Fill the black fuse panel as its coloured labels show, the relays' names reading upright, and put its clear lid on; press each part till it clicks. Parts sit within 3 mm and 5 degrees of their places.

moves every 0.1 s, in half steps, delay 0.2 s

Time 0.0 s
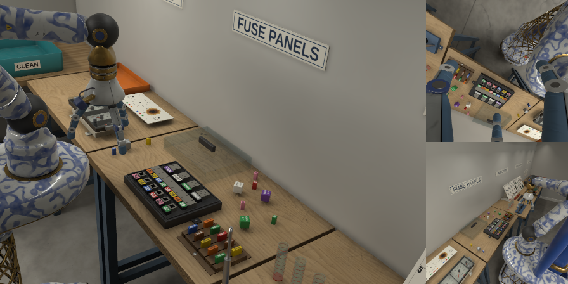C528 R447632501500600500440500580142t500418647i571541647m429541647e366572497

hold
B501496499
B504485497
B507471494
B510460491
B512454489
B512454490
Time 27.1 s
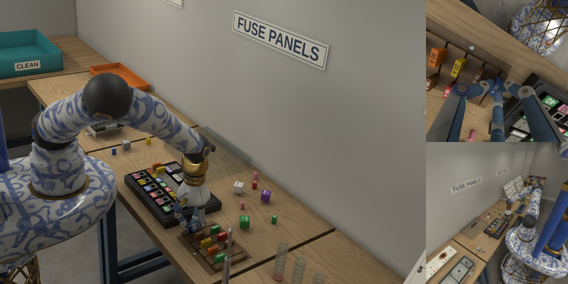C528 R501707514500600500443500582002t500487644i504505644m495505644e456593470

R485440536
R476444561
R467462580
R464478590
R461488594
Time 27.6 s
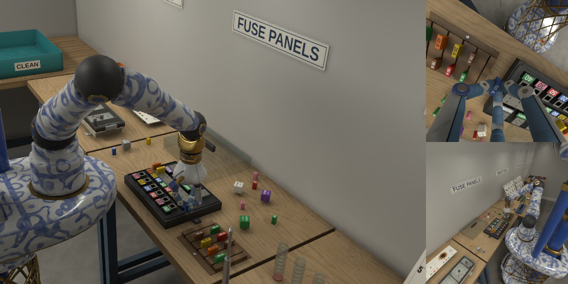C528 R497694523500600499443501582002t500487644i504505644m495505644e451586474

R461494596
R461498596
R461502596e532490567
R461502594e533492569
R464506592e535500567
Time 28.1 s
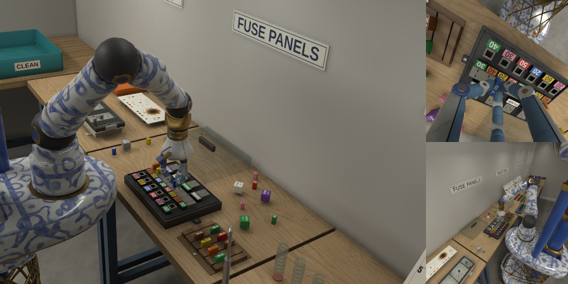C528 R486692548500600499443501582002t500487644i504505644m495505644e458581488

R467510584
R473516567
R482520542
R491518519
hold
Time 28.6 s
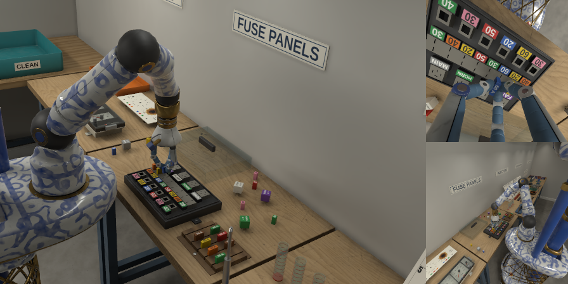C528 R477695570500600499443501582002t500487644i504505644m495505644e468581508

hold
hold
R500504500502500502500
R500508502503500504500
R500508502
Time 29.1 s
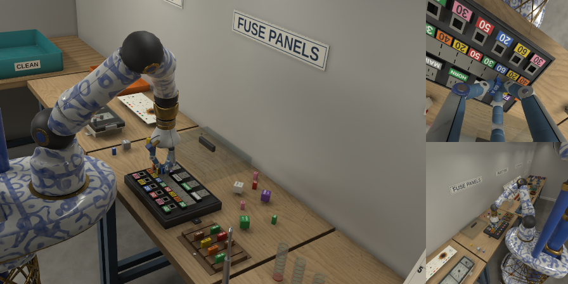C528 R477697571499600500443500582002t500487644i504505644m495505644e469582509

R500508500
R500512500
R500514500
hold
R500504500
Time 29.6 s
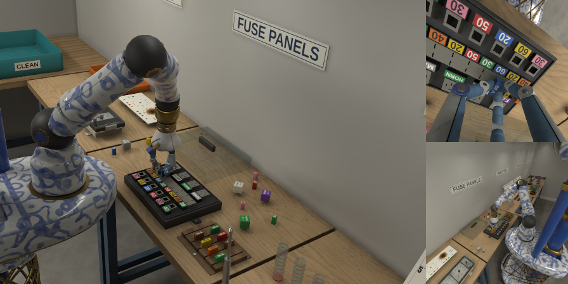C528 R477700571498600501443498582002t500487644i504505644m495505644e471584509

hold
hold
R500512500
R500520500
R500524500
R500522500i462475451
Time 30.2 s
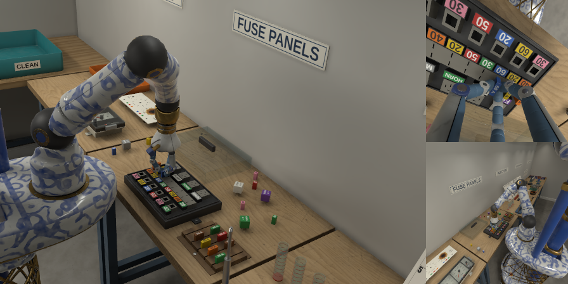C528 R477700571498600501443498582002t500487644i504505644m495505644e471585509

R500514500
R500504502
R498502502
hold
hold
